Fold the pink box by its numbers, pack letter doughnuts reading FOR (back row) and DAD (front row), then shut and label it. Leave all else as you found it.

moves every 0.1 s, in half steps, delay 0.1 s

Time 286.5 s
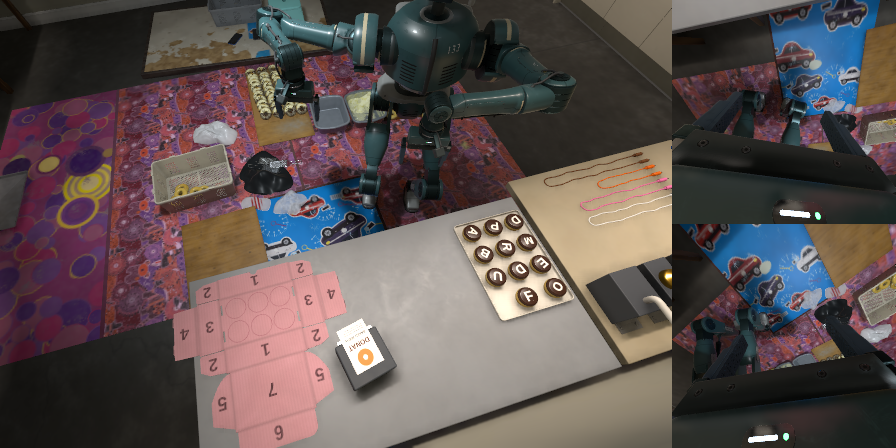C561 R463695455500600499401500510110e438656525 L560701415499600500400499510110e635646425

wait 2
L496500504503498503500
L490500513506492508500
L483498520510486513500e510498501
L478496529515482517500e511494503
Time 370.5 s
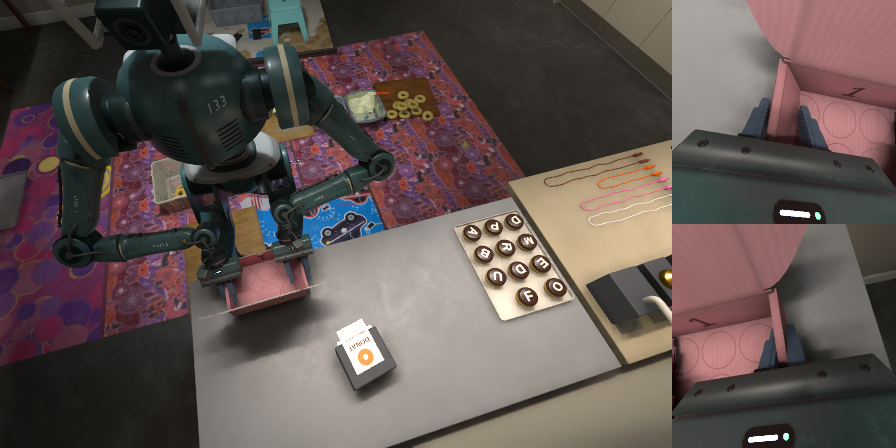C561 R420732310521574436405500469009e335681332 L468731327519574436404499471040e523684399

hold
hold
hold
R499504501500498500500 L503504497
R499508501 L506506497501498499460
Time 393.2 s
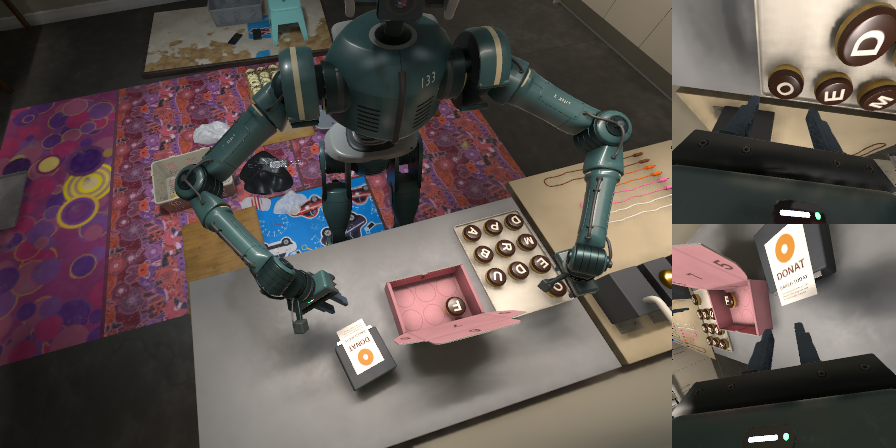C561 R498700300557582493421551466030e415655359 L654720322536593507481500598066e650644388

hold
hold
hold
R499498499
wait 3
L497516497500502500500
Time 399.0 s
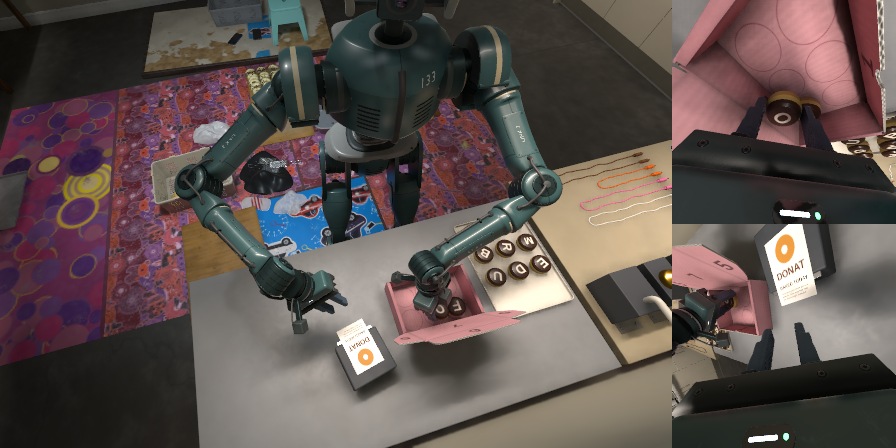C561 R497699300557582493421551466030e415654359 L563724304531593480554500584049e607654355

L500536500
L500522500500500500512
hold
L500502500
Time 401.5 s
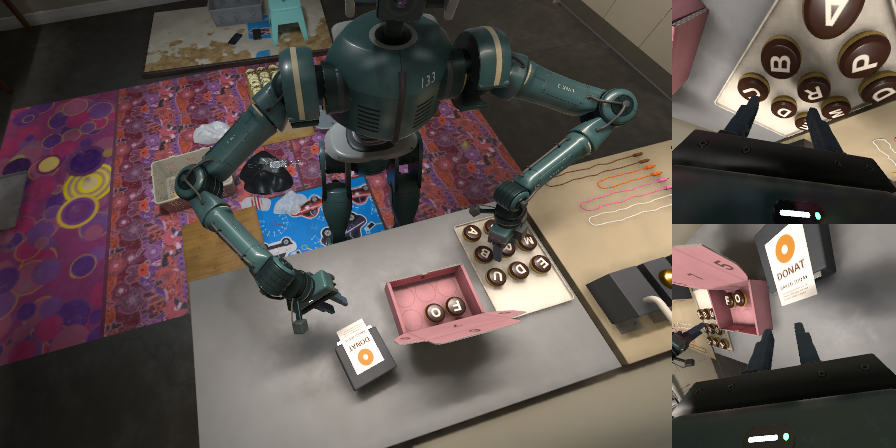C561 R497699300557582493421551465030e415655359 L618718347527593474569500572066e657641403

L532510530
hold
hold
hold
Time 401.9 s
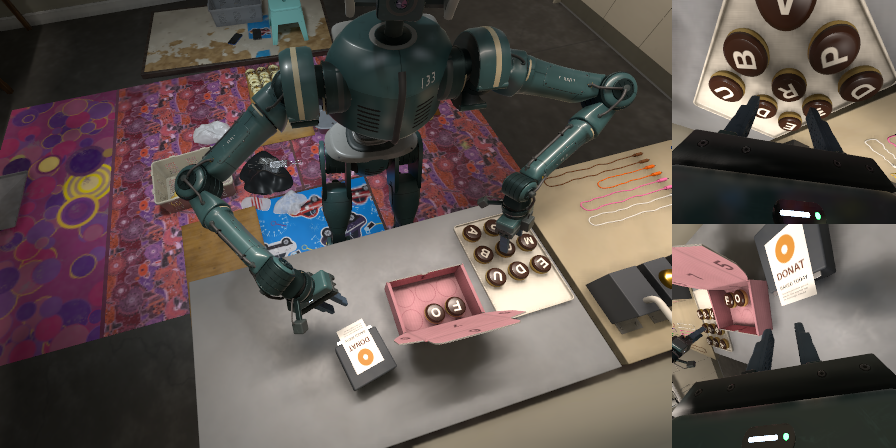C561 R497699300557582493421551466030e415655359 L624720352527593474570500571066e660638414

hold
L501516501500504500500
L503532503500508500500
L502544504500508500500e498506490
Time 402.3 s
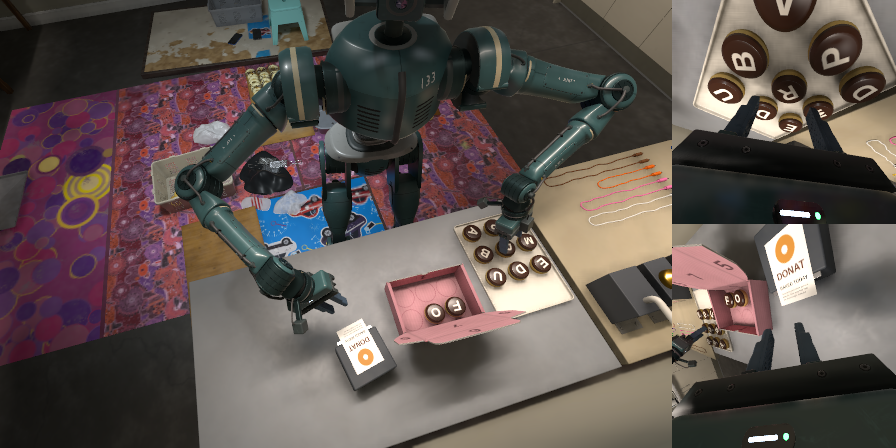C561 R497699300557582493421551465030e415655359 L624722352526593473571500570066e660639414

L500546503500506500500
L500540500500504500500
L500530503
L501514501
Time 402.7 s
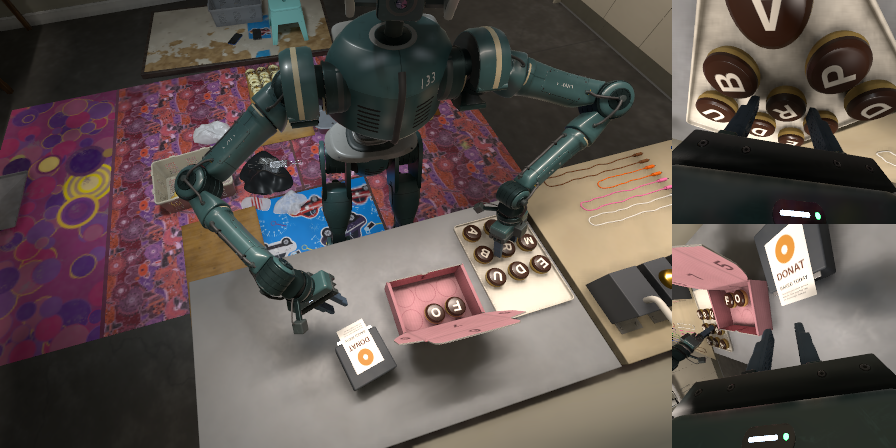C561 R497699300557582493421551466030e415655359 L624731353525593472574500567066e659641411

hold
hold
L499500499500500500482
hold
L500500500
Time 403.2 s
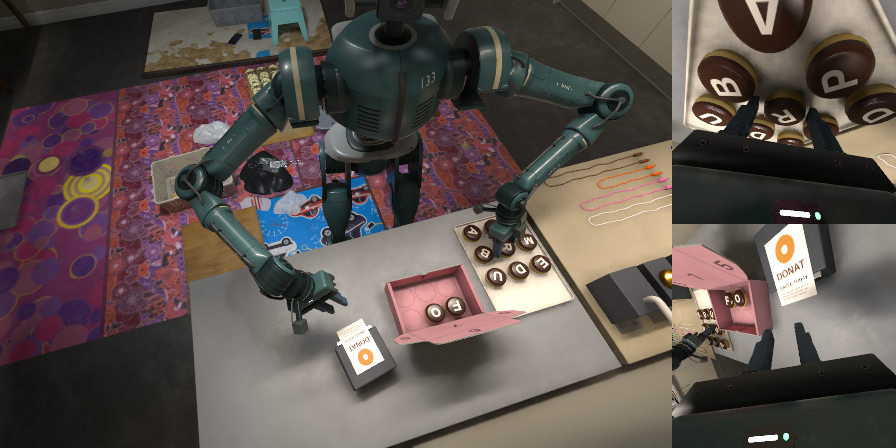C561 R497699300557582493421551466030e415655359 L624732353525593472574500567066e659642410

hold
hold
hold
hold
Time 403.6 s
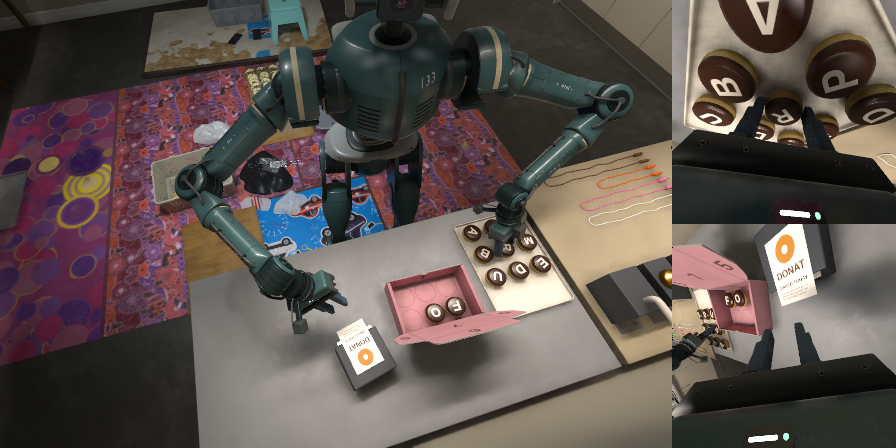C561 R497699300557582493421551466030e415655359 L624732353525593472574500567052e659642410

hold
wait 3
L500482500
L499464499
L493444490500504500500
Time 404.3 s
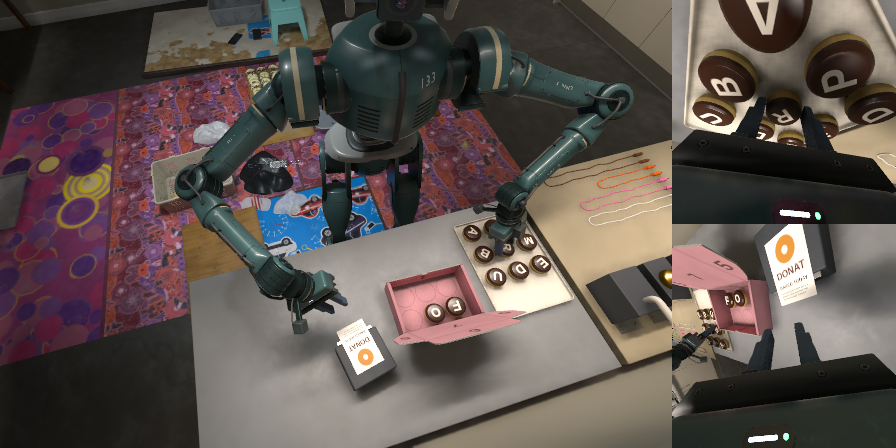C561 R497699300557582493421551466030e415655359 L624731353525593472574500567050e659641411

L480434478500510500500
L451442450500526500500
L423458424500540500500
L407472412500546500500
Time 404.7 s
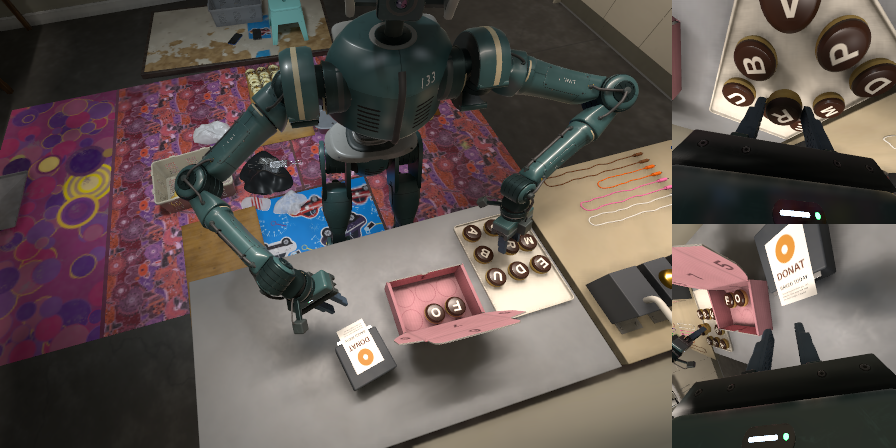C561 R497699300557582493421551465030e415655359 L619718348522593470580500560050e659638410

L402478412500548500500e465504400
L398484416500550500500
L395490422500550500500
L389496428499548501500
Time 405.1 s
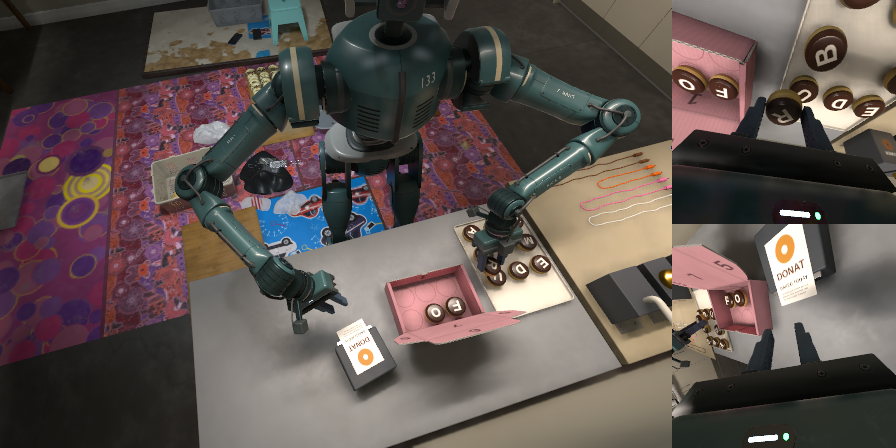C561 R497699300556582493421551466030e415655359 L599713329511593464596500529050e652640390

L387500430499548501500
L385504432500548500500
L387506433500548500500
L387504436499548501500
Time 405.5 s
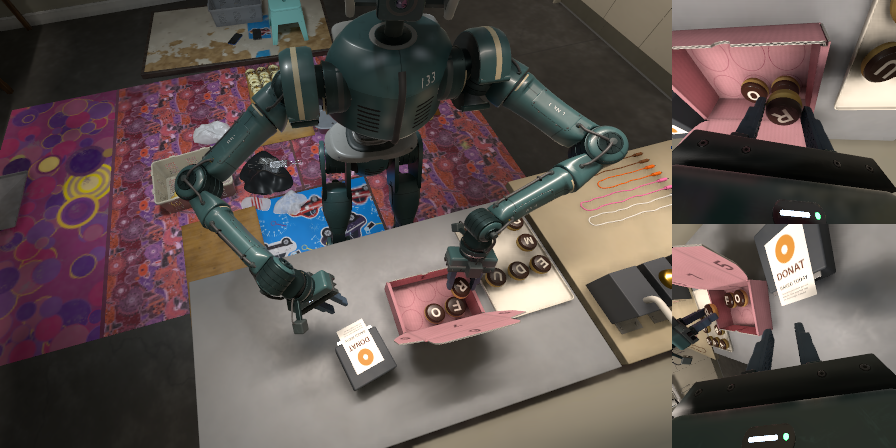C561 R497699300556582493421551466030e415655359 L575713314498593463600500494050e639642371

L390504436499546501500
L407502447500540500500
L430502461500530500500
L464500480499516501500e470496482
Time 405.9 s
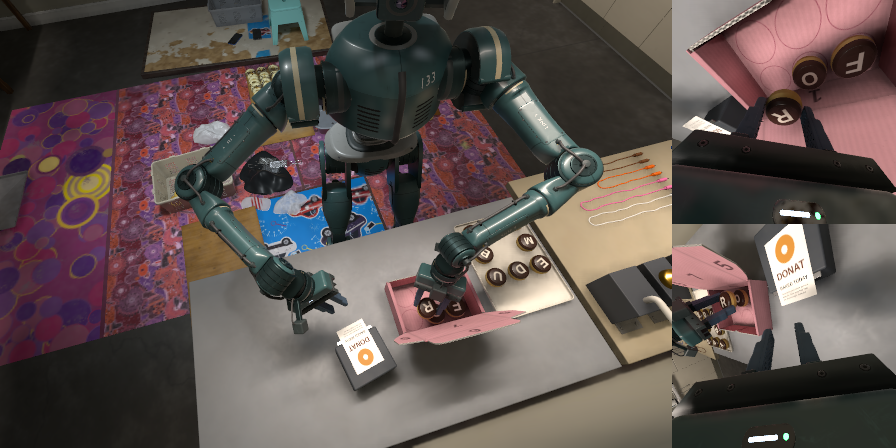C561 R497699300556582493421551466030e415655359 L552714302486593466592500461050e622643358

L490500493
hold
hold
hold
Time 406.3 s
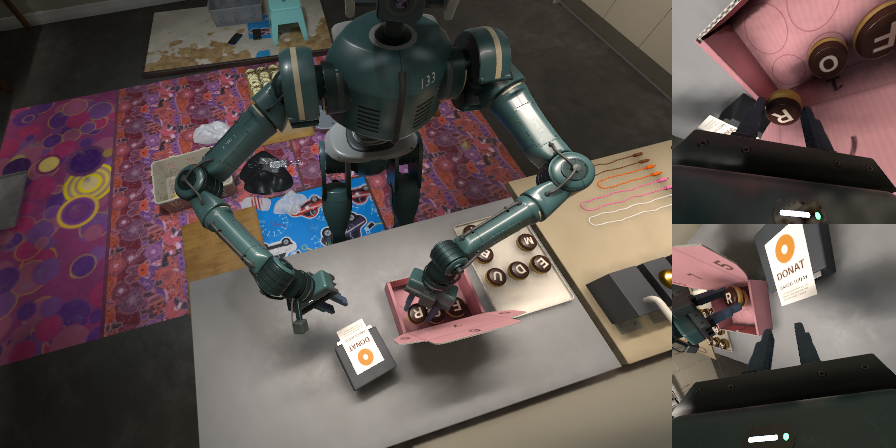C561 R498699300557582493421551466030e415655359 L547714299483593466589500455050e618643356

L501516501500502500500
L504534501500504500500
L504552501
L501560501
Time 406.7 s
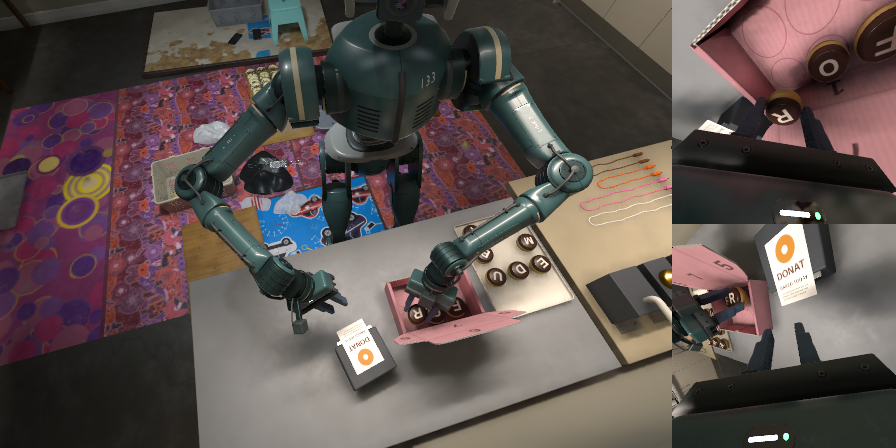C561 R497699300557582493421551465030e415655359 L548717299483593467589500454050e618645356

L500560503
L500550500
L500534500
L500520500500500500512
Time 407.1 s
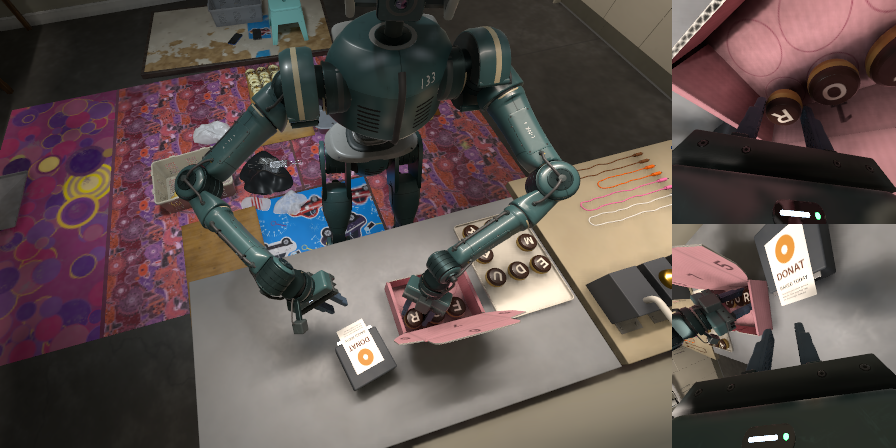C561 R497699300557582493421551466030e415655359 L548729299483593467589500454050e615651357

L500510500
hold
hold
hold
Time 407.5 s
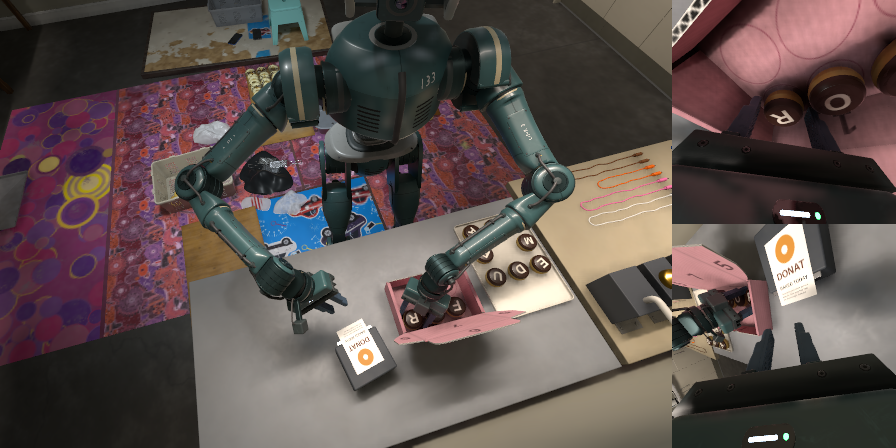C561 R497699300557582493421551466030e415655359 L548732299483593467589500454062e615653357

hold
L500484500
L500466500
L501446499
L500434500
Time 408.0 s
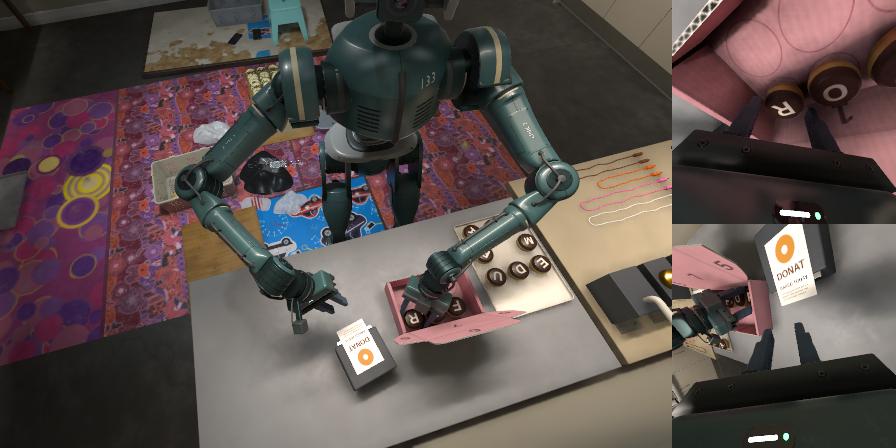C561 R497699300557582493421551466030e415655359 L548727299483593467589500453062e616651357

L500428500
L509434503503496500505
L551458519507472501500
L597484535513444501500e560480533
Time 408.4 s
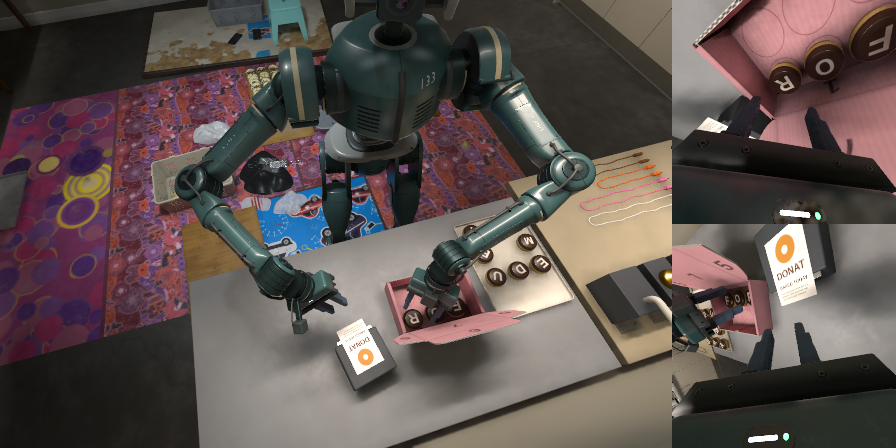C561 R497699300557582493421551466030e415655359 L549713300483593467590501456066e619644357

L623500545516430501500
L623502548517428500500
L623502551518430501500
L623502551518430501500
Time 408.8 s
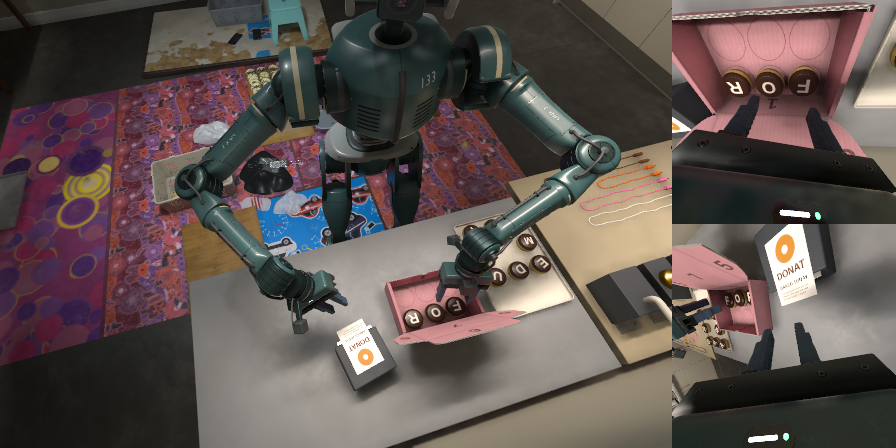C561 R497699300557582493421551466030e415654359 L574712309498596473600504505067e633641366

L623504551518428501500
L619506550517428502500e551490560
L616512553516430504500e548488563
L614518554513430507500
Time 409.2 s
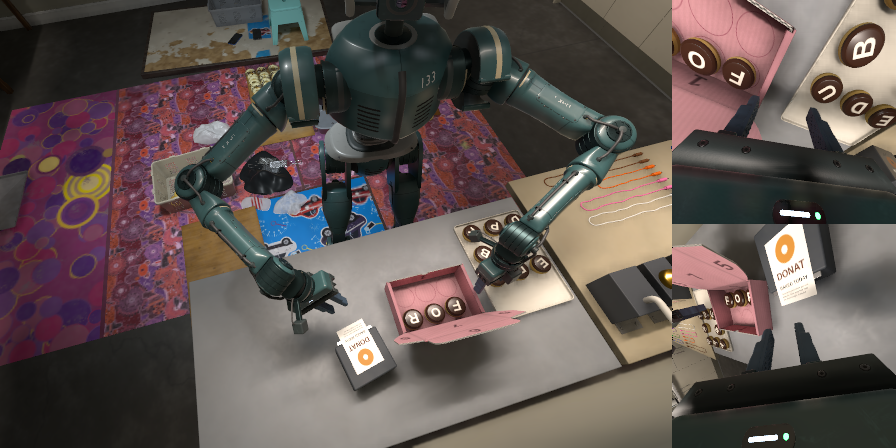C561 R497700300557582493421551466030e415655359 L600713320506599487584502554067e645639379

L612526557512428508500
L603528554510432510500
L587526548510442510500
L566520535507456507500
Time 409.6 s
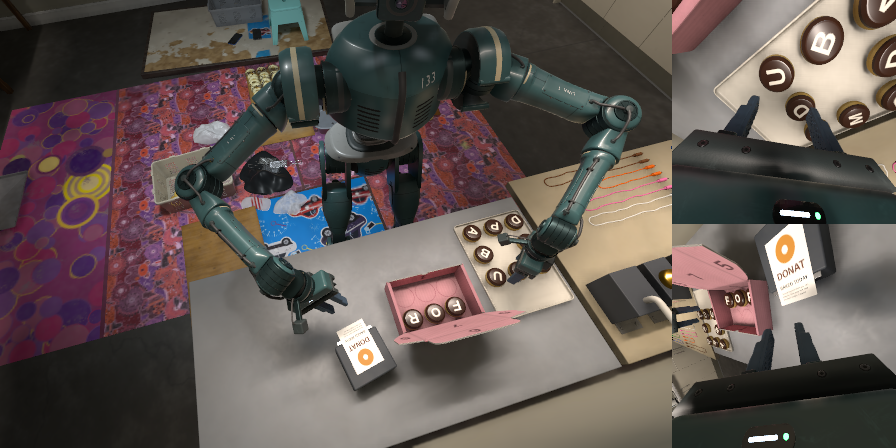C561 R497699300557582493421551465030e415655359 L623719331503600497546501589067e654639394

L534510516503476503500
L511504505
L500500500500500500500
hold
L500500500
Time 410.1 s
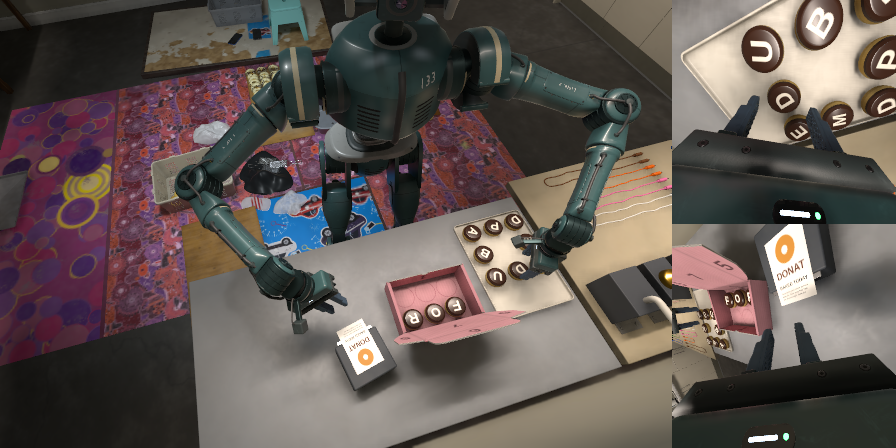C561 R497699300557582493421551466030e415655359 L629721335500600500532500595067e657639400

hold
L500502500
L497516500
L496530502
L497542503
L499546501
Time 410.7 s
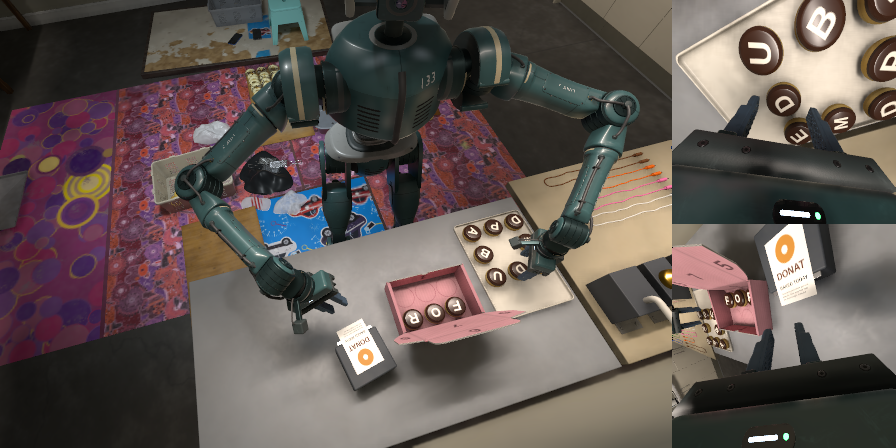C561 R497699300557582493421551466030e415655359 L629724335500600500533500595067e656640399

L500540500
L500528500
L500514500
hold
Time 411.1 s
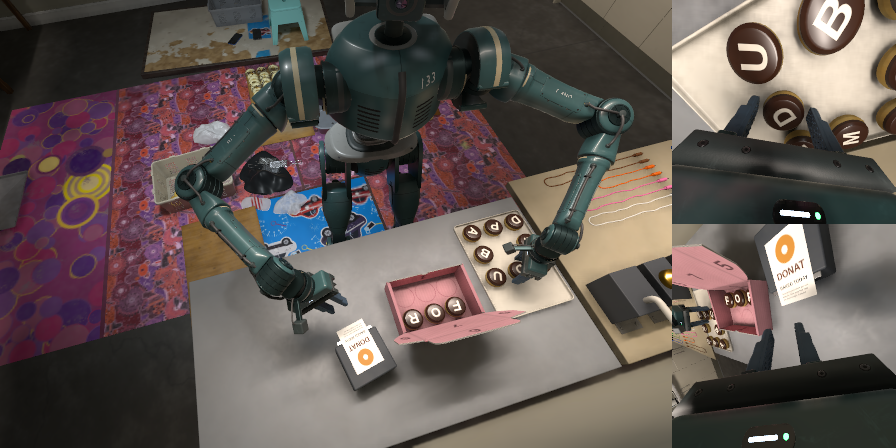C561 R497699300557582493421551466030e415655359 L629732335500600500533500595067e655643397

hold
L500500500500500500482
hold
hold
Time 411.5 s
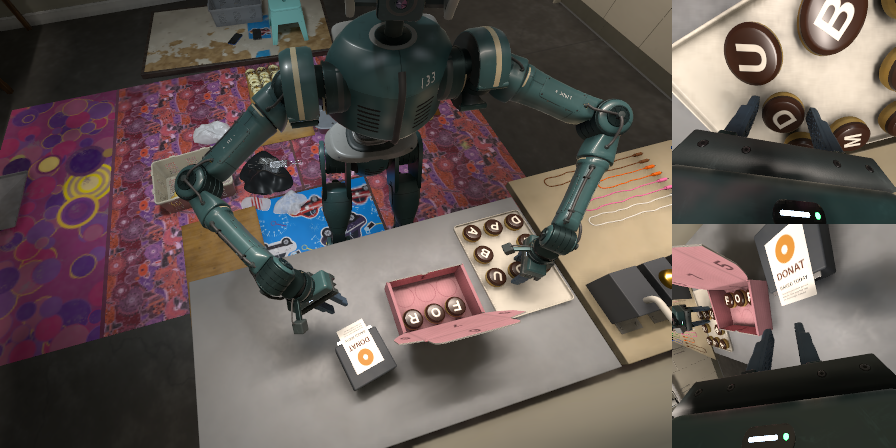C561 R497699300557582493421551466030e415655359 L629733335500600500533500595061e655644397

hold
hold
hold
hold
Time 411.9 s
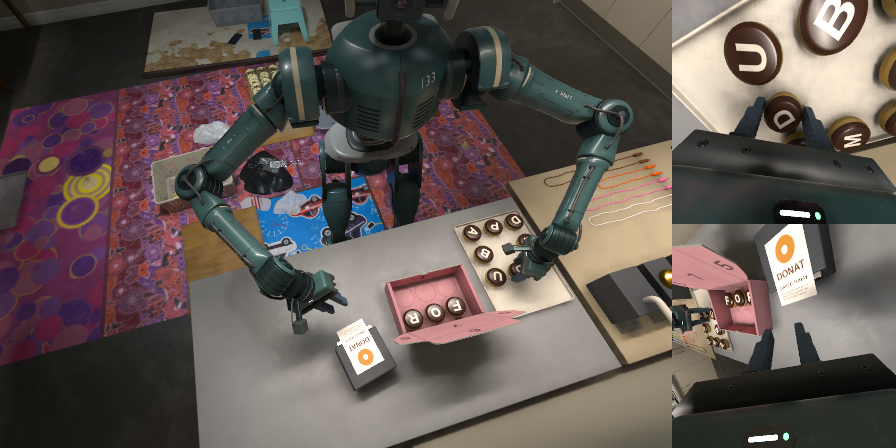C561 R497699300557582493421551466030e415655359 L629733335500600500533500595051e655644397

hold
L500500500500500500497
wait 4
L500484500
L499468499
L494450497e507476507
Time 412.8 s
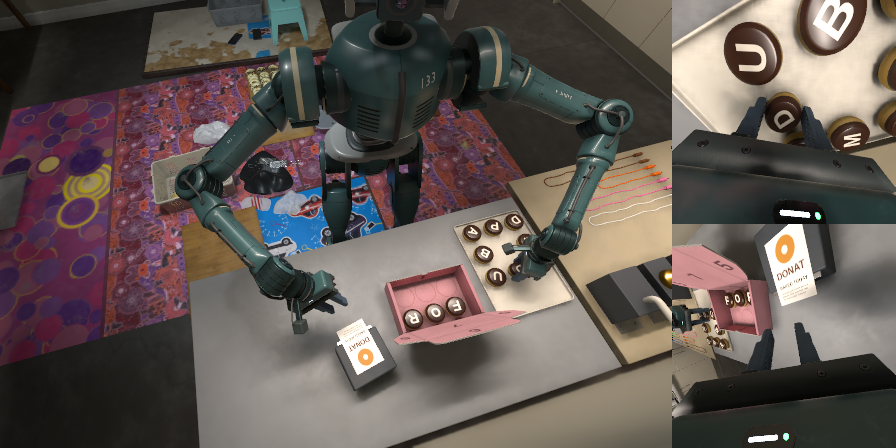C561 R497699300557582493421551466030e415655359 L629732335500600500533500595049e655643397

L484442496500502500500e506474503
L452442490500506500500e498482487
L418452482500512500500e485494461
L396464475500514500500e475502443
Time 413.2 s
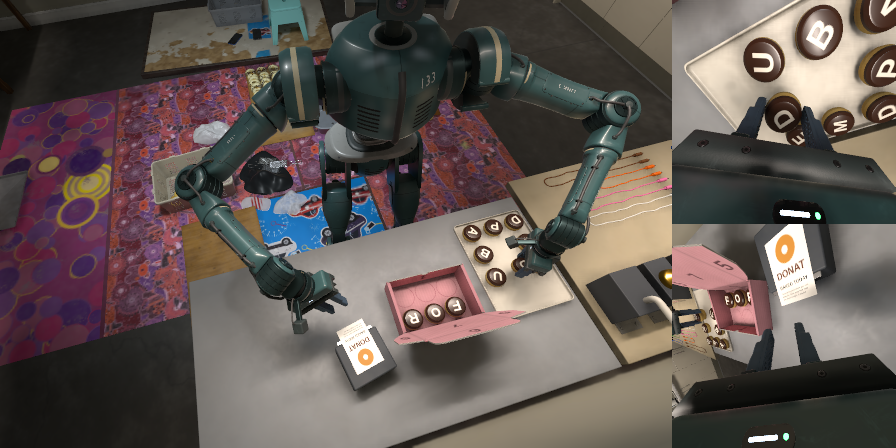C561 R497699300557582493421551465030e415655359 L624720334500600500534500594049e656639397

L390474473500514500500e466504431
L389482474501514501500
L388490476501514501500
L386498474500514500500
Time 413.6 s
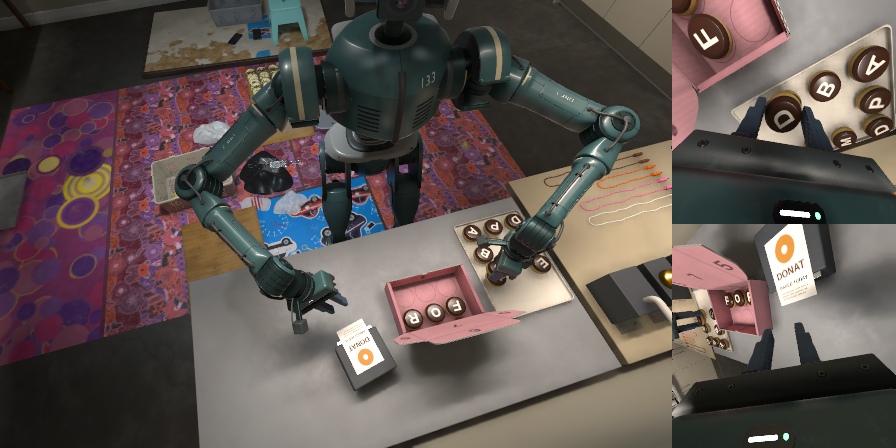C561 R497700300557582493421551466030e415655359 L602714329500600500544500590049e649640384

L391506476500514500500
L409508479499512501500
L432506485499510501500
L463502492e475498477
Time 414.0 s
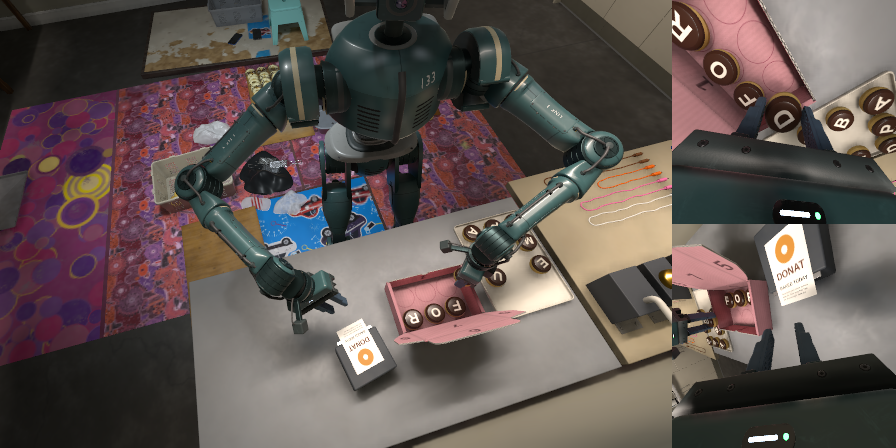C561 R497699300557582493421551466030e415655359 L579715324500600500553500585049e637643370

hold
hold
hold
L500516500
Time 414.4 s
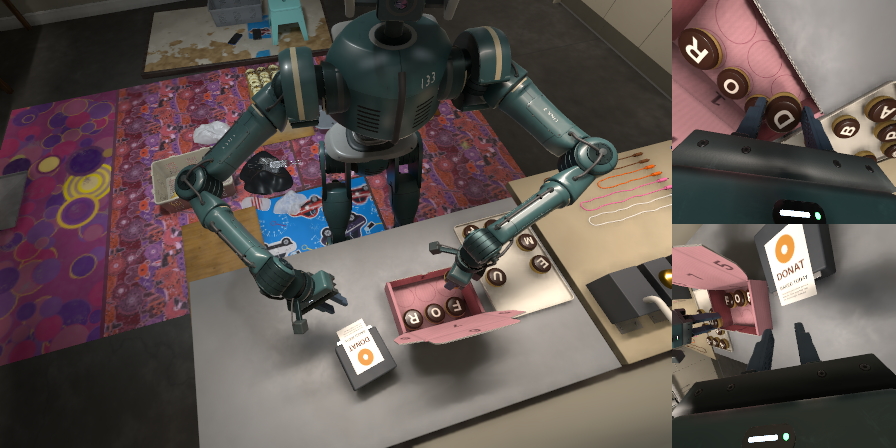C561 R497699300557582493421551466030e415655359 L574715323500600500555500584049e634643367

L499534499500502500500
L499550499
L500560500
L500560500
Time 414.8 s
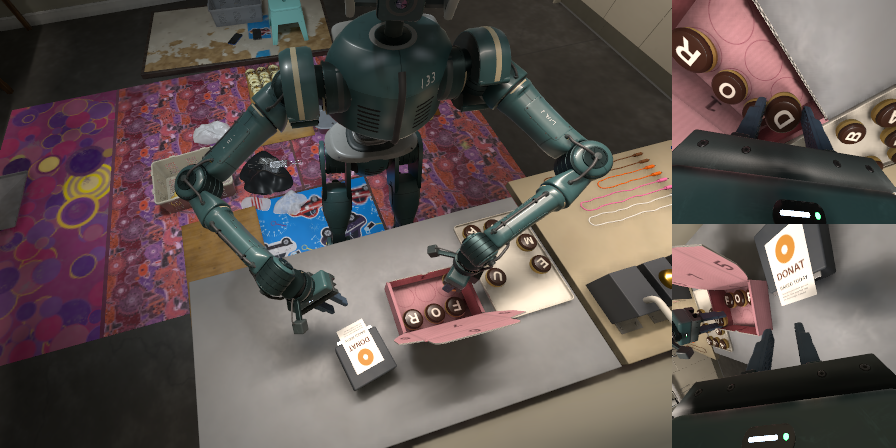C561 R497699300557582493421551466030e415655359 L574721323500600500555500583049e632646366

L501550501
L500534500
L500520500500500500512
L500510500
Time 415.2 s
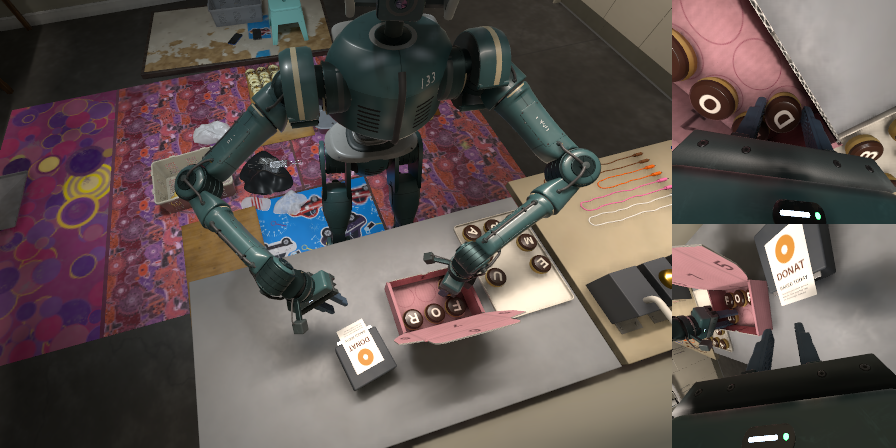C561 R497699300557582493421551466030e415655359 L574732323500600500555500583049e630652367

hold
hold
hold
hold
L500482500
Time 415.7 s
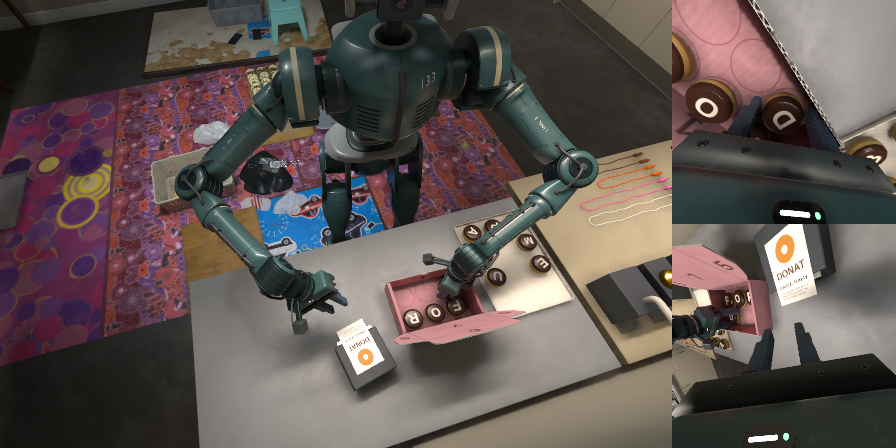C561 R497699300557582493421551466030e415655359 L574733323500600500555500583061e630652367

L500464500
L500446500
L500436500
L501430499e513462498
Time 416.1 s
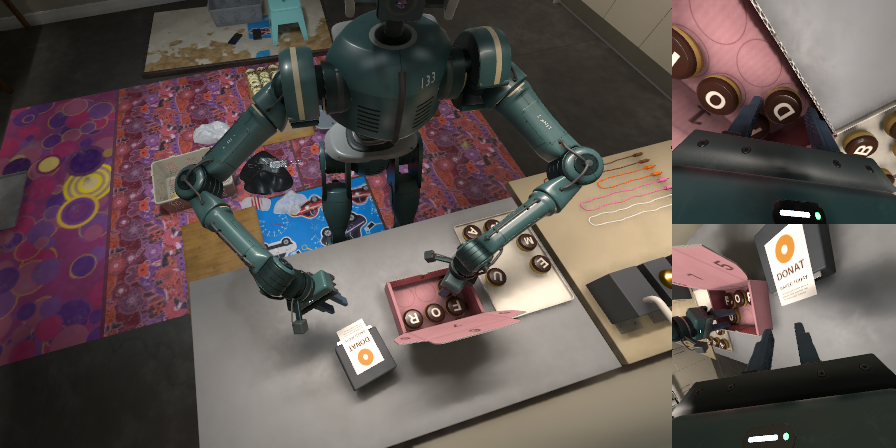C561 R497699300557582493421551466030e415655359 L574727323500600500555500583061e631649367

L506432506501504501505
L534456543504522504500
L566482585507542507500
L583500610509554508500
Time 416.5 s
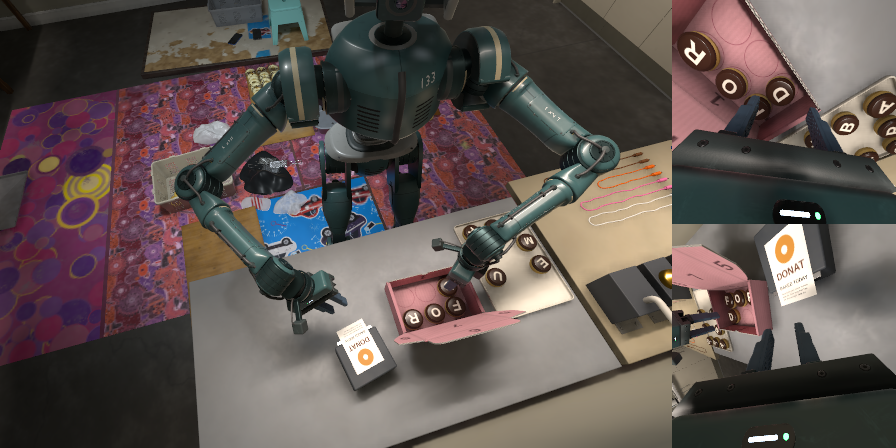C561 R497700300557582493421551466030e415655359 L577713326499600501561500580066e637642370

L580508616512558508500
L569520619512558508500
L558528616511554505500
L543532602510546504500e530492570
